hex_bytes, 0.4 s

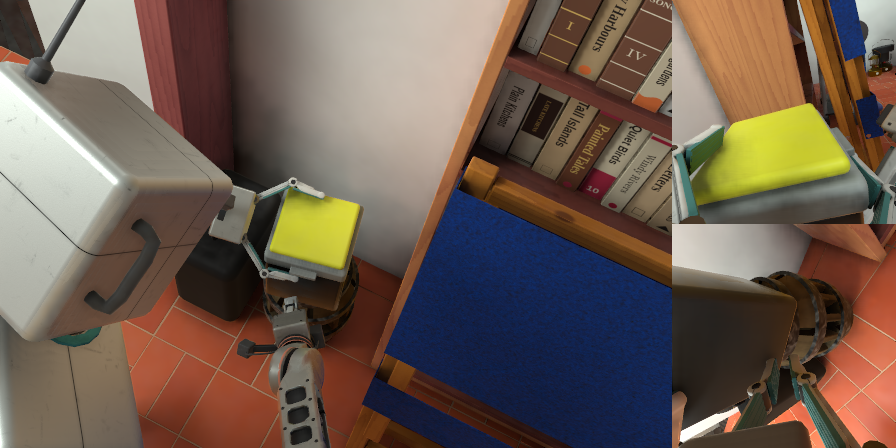R 45 1528 611, -1 71 71, 26 68 -68, 16. L 71 1385 694, 96 15 -22, -26 46 -85, 144. Camera 1832, 7 88 46, 100 -8 0

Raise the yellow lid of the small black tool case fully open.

8147E884A800800800E3F7F68757FF7E180F6CC000
